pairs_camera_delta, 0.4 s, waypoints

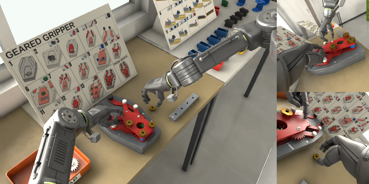R 51 36 878, -2 70 72, -86 -38 34, 28, tips 12 19 105, 20 59 106, 5 59 106, -8 34 56, -18 33 50. L -85 110 791, 32 59 75, -40 80 -46, 0, tips 28 -65 79, 25 -93 102, 5 -34 54, -8 -31 50, -19 -31 46. Base. Camera 701, 1 -69 -72

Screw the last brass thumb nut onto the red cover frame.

R: position x=+0 y=+21 z=+25 rotation rx=+0.0 ry=+3.3 rz=+3.3 grip=-1 thumb thumb_x=+0 thumb_y=+0 thumb_z=+0 index index_x=+0 index_y=+0 index_z=+0 middle middle_x=+0 middle_y=+0 middle_z=+0 ring ring_x=+0 ring_y=+0 ring_z=+0 little little_x=+0 little_y=+0 little_z=+0 | L: position x=+1 y=+2 z=+3 rotation rx=-0.9 ry=-0.3 rz=+0.5 thumb thumb_x=+0 thumb_y=-1 thumb_z=+1 index index_x=+0 index_y=+1 index_z=+1 middle middle_x=+0 middle_y=+0 middle_z=+0 ring ring_x=+0 ring_y=+0 ring_z=+0 little little_x=+0 little_y=+0 little_z=+0 | base forward=+0 left=+0 turn_left=+0.0
